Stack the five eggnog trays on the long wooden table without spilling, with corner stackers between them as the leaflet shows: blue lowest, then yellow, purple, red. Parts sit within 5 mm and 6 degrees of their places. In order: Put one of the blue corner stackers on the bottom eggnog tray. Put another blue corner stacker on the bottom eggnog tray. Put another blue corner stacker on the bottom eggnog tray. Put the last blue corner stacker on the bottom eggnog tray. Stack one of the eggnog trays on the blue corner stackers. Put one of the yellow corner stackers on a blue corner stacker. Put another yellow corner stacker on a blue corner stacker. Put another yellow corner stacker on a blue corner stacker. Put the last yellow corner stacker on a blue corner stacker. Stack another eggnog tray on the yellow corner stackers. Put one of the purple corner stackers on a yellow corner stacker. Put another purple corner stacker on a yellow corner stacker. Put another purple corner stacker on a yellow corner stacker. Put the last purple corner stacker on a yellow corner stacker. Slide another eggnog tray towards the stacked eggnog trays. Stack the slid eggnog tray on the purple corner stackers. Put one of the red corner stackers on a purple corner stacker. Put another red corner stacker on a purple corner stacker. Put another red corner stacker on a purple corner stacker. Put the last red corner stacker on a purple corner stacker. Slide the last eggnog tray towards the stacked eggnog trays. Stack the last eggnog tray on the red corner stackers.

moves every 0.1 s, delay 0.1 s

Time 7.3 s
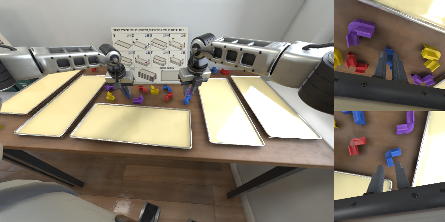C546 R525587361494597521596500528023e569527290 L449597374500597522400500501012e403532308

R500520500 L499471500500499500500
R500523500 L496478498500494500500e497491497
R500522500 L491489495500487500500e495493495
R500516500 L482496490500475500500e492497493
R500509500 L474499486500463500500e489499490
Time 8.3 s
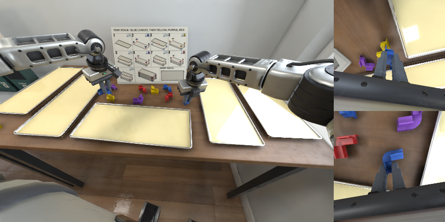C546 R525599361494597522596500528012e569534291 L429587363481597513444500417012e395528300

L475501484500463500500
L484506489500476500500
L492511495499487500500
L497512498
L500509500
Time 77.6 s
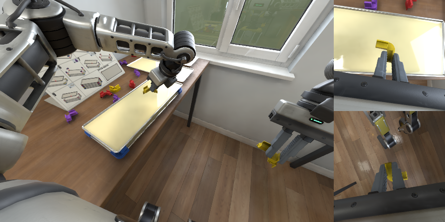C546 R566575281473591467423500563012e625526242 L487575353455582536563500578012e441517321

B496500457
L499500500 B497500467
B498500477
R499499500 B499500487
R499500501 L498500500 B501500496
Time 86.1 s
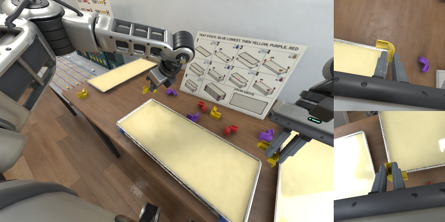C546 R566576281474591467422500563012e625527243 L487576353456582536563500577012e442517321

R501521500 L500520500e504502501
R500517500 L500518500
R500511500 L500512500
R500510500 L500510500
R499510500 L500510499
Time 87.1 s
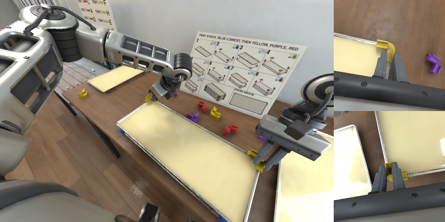C546 R565588281474591467422500563012e625531244 L487587353456582536563500577012e443520322

R500504500 L500504500
hold
R500501500500500500514 L500501500500500500514
R500501500500500500512 L500501500500500500512
hold
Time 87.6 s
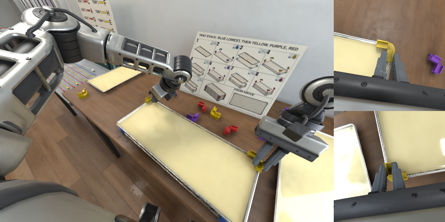C546 R565589281474591467422500563019e625532244 L487589353455582536563500577012e444521323

hold
hold
hold
R500495500 L500495501
R500490500500501500500 L500490501
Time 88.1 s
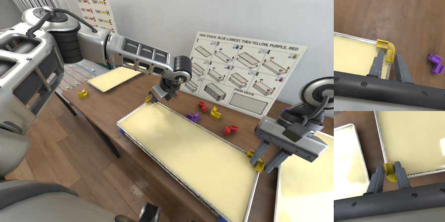C546 R565589281474591467422500563024e625532244 L487589352455582536563500577024e444521323

R500484501500502500500 L498484500500499499500
R499481504500505500500 L494481501499498499500
R497487512501514498500 L481486503498494497500
R495495521502525497500 L466495506497489495500
R494499529503535496500e500494499 L452501509496484493500
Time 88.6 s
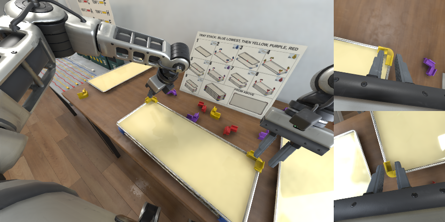C546 R565582284471591471430501571024e625529243 L483581353456583533560500580024e438518321

R494500535503542494500e499492502 L444502511495480492500
R494501537502545493500e497492507 L440501511495479491500
R495501537501546494500 L440501512496479491500
R496500537501547493500 L441501512497479491500
R496500536499547493500 L441501512498479490500e465506479
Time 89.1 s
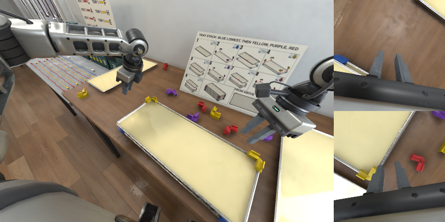C546 R562582302470595499500501600024e623525247 L453582359462592511527500596024e414521314

R497500535498547494500 L441502513499479490500e470504479
R497501534497547495500 L442501514500479490500
R497501533496547495500e477486530 L442500514501479490500
R497500532495546496500 L442501514502479490500
R497500532494546497500 L441501514502480490500
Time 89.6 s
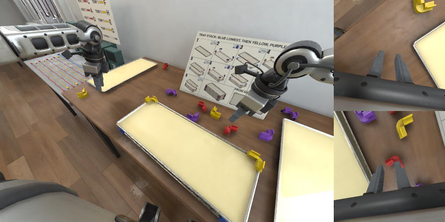C546 R560582322488598514578501563024e614519261 L420582366480598497487500599024e398524303

R496501531494547498500 L442501514503480491500
R496501531494547499500 L447506514504481492500
R495501530494546500500 L455510512504484493500
R495505528494542501500 L470511509503489496500
R495511524495536501500 L485509505502494499500
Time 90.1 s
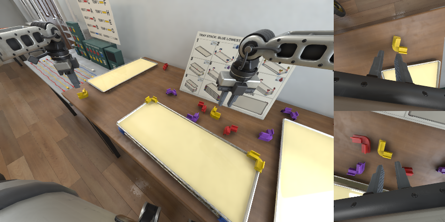C546 R557583340501600504596500472024e594519279 L389586373499600499451500587024e397529302

R497512516498524501500 L495504502
R499509508499513501500 L498501501500500500500
R500504503500505500500
R500502501
hold
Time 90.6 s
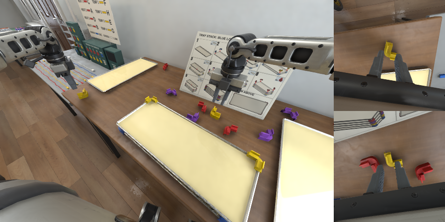C546 R556587346500600500582500443024e588522283 L386587374500600500448500585024e397530303

hold
R501502500 L501502500
R501505500 L501506500
R501513500500500501500 L500513500
R500520500 L500519500
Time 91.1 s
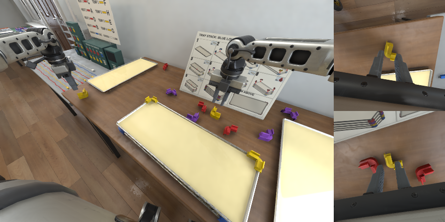C546 R556589347500600500582500443024e588522283 L386589374500600500448500585024e397530303

R500523500 L501522500
R500521500 L500521500
R500514501 L500515501
R500508500 L500508500
L500503500
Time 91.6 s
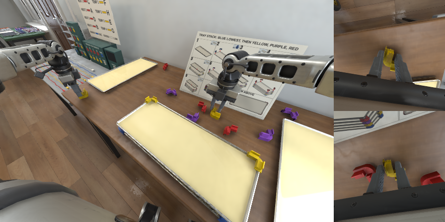C546 R556599347499600500582500443024e588528284 L386599374500600500448500585024e398534304

R500501500
hold
hold
R500500499500500500476 L500500500500500500476
Re499495500
R500500500
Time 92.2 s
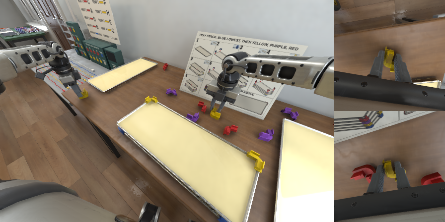C546 R556600347499600500582500443012e588528284 L386600374500600500448500585012e398534304

hold
hold
hold
R500495500 L500495500
R500487500 L500487500
R499472499 L501472500500501500500
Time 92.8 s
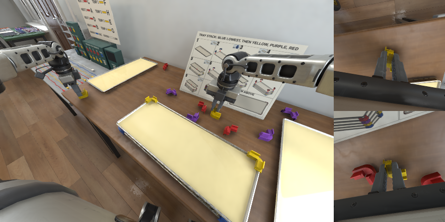C546 R556599347499600500582500443012e588527284 L386599374500600500448500585012e398534304

R498460497500498499500 L502459500500504500500
R492456490500493499500 L507455499500512500500
R484460481499488500500 L513460498500521500500
R476474472499481500500 L519475498500531500500
R469488465500475500500 L523489497499540500500e499493498
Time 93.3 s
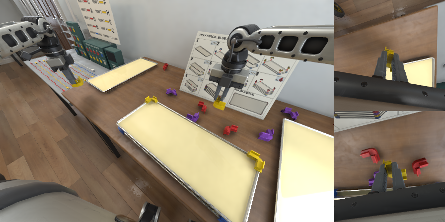C546 R552579342500600500587500451012e590516281 L389579374500600500465500593012e397527302

R466497461500473500500 L525497497500544500500e497495496
R465499459499472501500 L527499497500544500500
R464500458499472501500 L526501497500544500500
R464500459499472500500 L526500498500545499500
R464500459499471500500 L526500497500545499500
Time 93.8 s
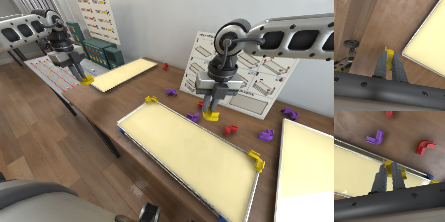C546 R534576321500600500600500500012e592511278 L403576372500600500544500590012e396525301

R464501459500472500500 L527500497500545500500
R464501459500472501500 L526500497500545500500
R465500460499473501500 L526500497500545500500
R469500464499476500500 L527500497500545500500e504497503
R474500471500480500500 L527500497500545500500e505496504
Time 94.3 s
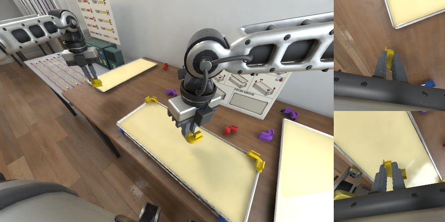C546 R513576296500600500583500556012e581509283 L419576371500600500599500517012e397525302

R483500481500486501500 L526500497500545499500e505497504
R492500490499493501500 L525500497500544499500
R497500496 L523500498500540500500
R499500499500500500500 L520500498500533500500
L513500498500522500500
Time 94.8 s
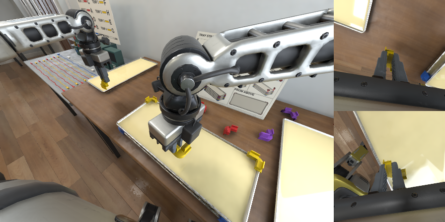C546 R506576288500600500572501569012e578509284 L432576369500600500584500445012e400524305

L507500499500512500500
hold
hold
L500500500500500500500
hold
hold
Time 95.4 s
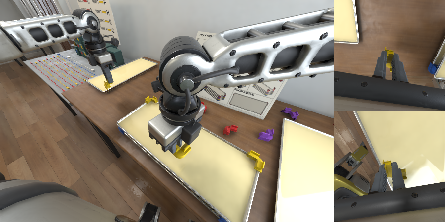C546 R506576288500600500572500569012e578509284 L436576369500600500569500428012e401524306

B494500506
B485500517
B474499529
L497499498 B464499540
B455498550
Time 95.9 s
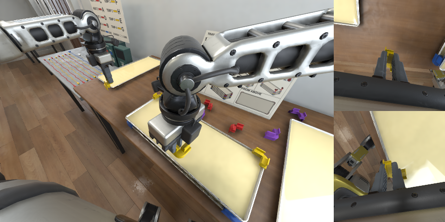C546 R506576288500600500572501569012e579509284 L436576369500600500569500428012e403524309

B448497559
L499499498 B442496565
R499500500500499500500 B437496570
B435496573
B435496574
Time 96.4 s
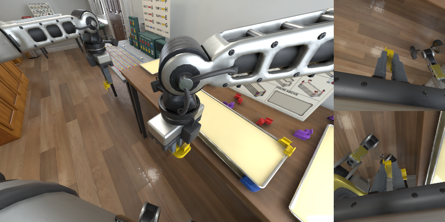C546 R506576289500600500572500570012e580509285 L435576369500600500569500428012e404524311

B436495573
B438495570
B442496565
R501500500 B449498558
B457498549
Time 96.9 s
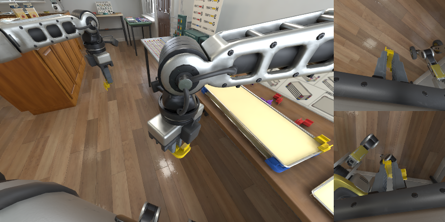C545 R506576289500600500572500570012e577509284 L435576369500600500569500428012e401525306

R501500501 B465499540
L502500501 B475499529
B485500517
R502500501500501500500 L502501502 B495500505
L502501502 B499500495
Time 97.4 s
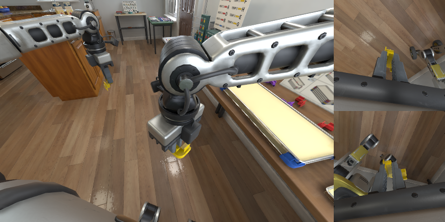C545 R506576289500600500572500570012e578509284 L435576369500600500569500428012e401524306

B499500486
B497500477
B495500469
L501500500 B493500462
B492501455
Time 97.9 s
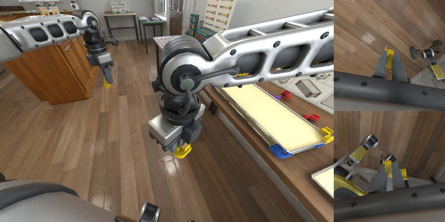C546 R507576288500600500572500569012e578509284 L436576369500600500569500428012e401524306

L501499500 B491501448
B490500441
R501500500 L501500500 B489500435
B488501431
L500500500 B488501427
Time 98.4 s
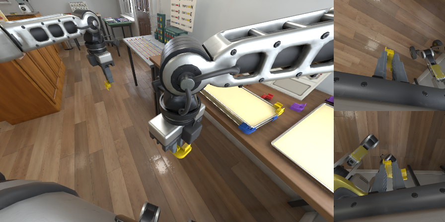C546 R507576289500600500572500569012e578509284 L436576369500600500569500428012e401524306

L500500500 B488501424
B488501421
B487501420
L500500500 B487501419
B487501420
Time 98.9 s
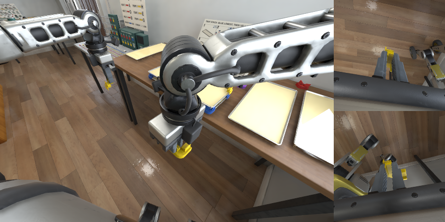C546 R507576288500600500572500569012e576509287 L436576369500600500569500428012e399524304

B487501421
B487501423
B488501426
B489501430
B490500435
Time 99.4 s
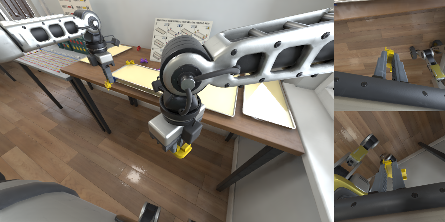C546 R507576289500600500572500569012e576509287 L436576369500600500569500428012e399524304

B490500440
B491500447
L499500500 B493501454
L498500500 B494501461
B495500468
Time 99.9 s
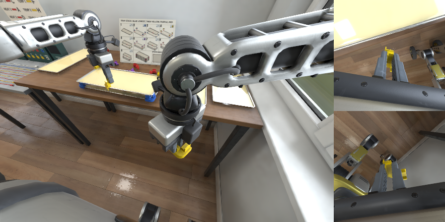C546 R507576289500600500572500569012e577509285 L436576369500600500569500428012e400524305

B496500476
R500500500 B497500484
L499500500
R499500500 B504500503
L499500500 B513500514
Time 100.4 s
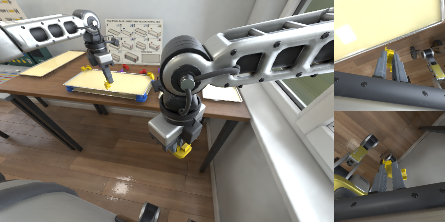C545 R507576289500600500572500569012e578509284 L436576369500600500569500428012e401524306

B524500524
R500501502 L499502501 B535501535
B544502544
R499501501 L499501500 B552502552
B557503558
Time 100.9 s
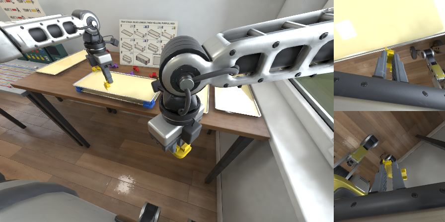C545 R506576289500600500572500569012e578509280 L435576369500600500569500428012e402525305

R500500501500499500500 B562504563
B564504566
L499501501 B565504567
L499500500 B564504565
R499500499 B561504562
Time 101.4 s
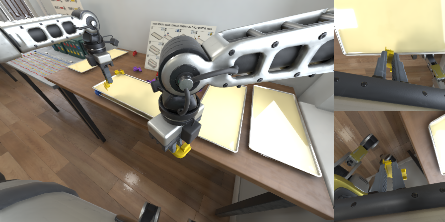C546 R506576289500600500572500570012e578509279 L435576369500600500569500428012e402525304

B557503558
B550502552
B542502544
B533501534
L500499500 B524501524
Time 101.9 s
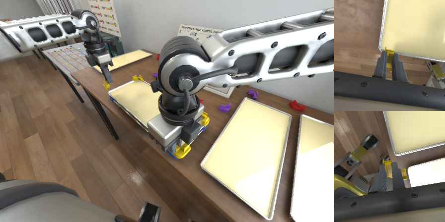C546 R506576288500600500571500570012e577509281 L435576369500600500569500428012e401524304

L501499500 B513500513
R501499499500501500500 L502499499
hold
hold
hold
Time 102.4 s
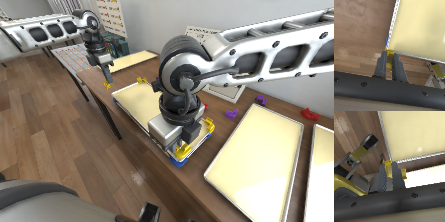C545 R506576289500600500572500569012e577509284 L436576369500600500569500428012e401524306

hold
hold
R501503501 L501503501
R502508502 L502508503
R502516502 L503516503
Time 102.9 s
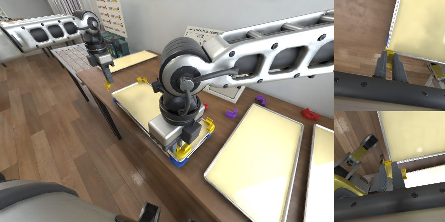C546 R507578289500600500572500569012e578510284 L436578370500600500570500428012e402525306

R502521501 L503521502
R501518500 L501518501
R500512500 L500512501
R500510500 L500510500
R500510501 L501510500
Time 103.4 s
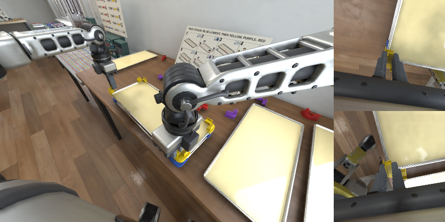C546 R507586289500600500572500569012e577514286 L437586370500600500569500428012e402527307

R500508502 L503507500
R500504504 L504504500
R500503503 L503503500
R500503502 L502504500
R500504501 L501504500
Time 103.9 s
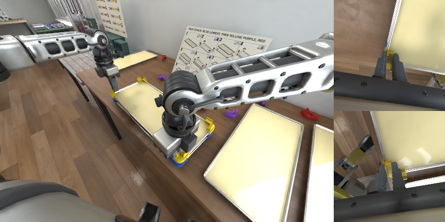C545 R507589290500600499572500569012e577516286 L438589370499600500569500428012e403529308

R500504501 L500504500
hold
R500501500501500500515 L500501500500500500514
R500501500500500500512 L500501500500500500512
hold
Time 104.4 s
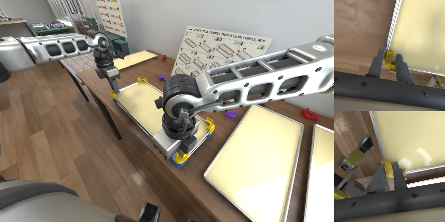C546 R507590290500600500572500569027e577516287 L438590370500600500569500428026e402529307

R500500500
L500499500
hold
hold
hold
R500495500 L501496499
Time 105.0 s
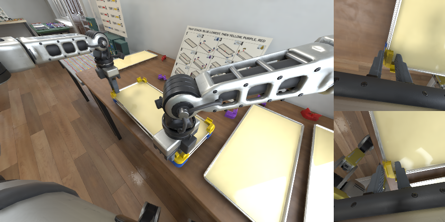C546 R507590290500600500572500569024e577517287 L438590370500600500569500428024e402529307

R501490500 L505490495500500500540
R504485501 L514484485500500500540
R510482503501500500497 L525482474500500500540
R524486508501500500507 L535487463500500500527
R539494512 L541495456
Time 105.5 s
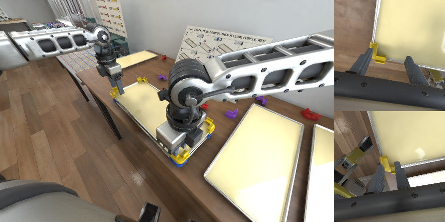C546 R511583291500600501572500569021e580514285 L446583362500600501569500428081e401527306

R551499515499500500500 L544499453499499500500e502494501
R558500518 L545499452
R560500518 L545500452
R560501518 L545501452
R560501519 L546501452
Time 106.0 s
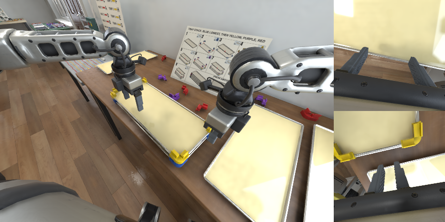C546 R540583301500600500572500569021e603516272 L470583336500600500570501429086e403525307

R561500519e527504470 L546500452500499499500e530490517
R561500519 L545500452
R560499519 L544500452
R560500518 L545501452
R560501519 L546500453499499500500
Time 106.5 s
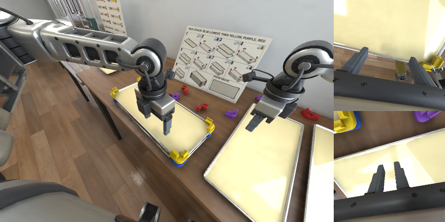C546 R577582312500600499572501569021e619521254 L498583307500600501571501429086e427520319

R560500519501499499500 L545500453e562490510
R561500519 L544500453e566490503
R560500519 L545500452
R560500519500500500500 L545500453
R560501519 L545500453
